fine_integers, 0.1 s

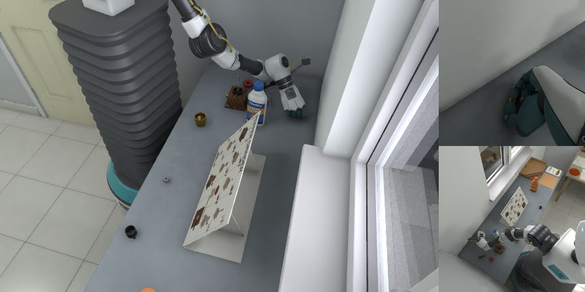R 227 -662 -3, 27 -29 -92, -73 -68 0, 1, tips 18 34 106, 18 56 108, 6 44 68, -10 41 61, -21 40 55. Base. Camera -726 -905 873, 55 37 -75, 54 -84 -2
22735,-66198,-331,26875,-11695,5460,67,1751,3422,10617,1848,5606,10834,644,4372,6785,-963,4083,6079,-2135,4016,5497,0,0,0

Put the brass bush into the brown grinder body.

22466,-65581,1890,26943,-11582,5466,0,1757,3763,10518,1853,5326,10688,636,4366,6805,-971,4108,6063,-2103,3971,5513,6,-7,0
